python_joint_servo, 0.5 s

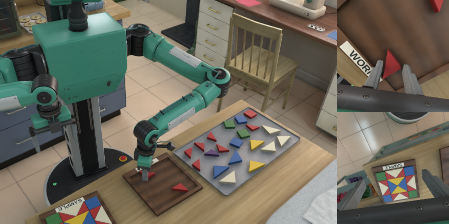R joints 105 56 -86 126 -74 98 -109, 443 -234 1041, 0 0 -100, 0 100 0, 110. L joints 81 27 -97 106 79 -82 -47, 514 57 808, 0 0 -100, 79 -61 0, 38. Torso joints 573. Base. Camera 1350 -375 1853, -67 41 -62, 50 86 4
right.servo_j([1.829, 0.985, -1.508, 2.194, -1.292, 1.710, -1.908])
right.gripper.move(0.110)
left.servo_j([1.417, 0.476, -1.689, 1.857, 1.382, -1.427, -0.828])
left.gripper.move(0.038)
torso.move(0.573)
base.move(0.000, 0.000, 0.000)

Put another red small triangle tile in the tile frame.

left.servo_j([1.422, 0.476, -1.684, 1.860, 1.389, -1.434, -0.826])
left.gripper.move(0.035)
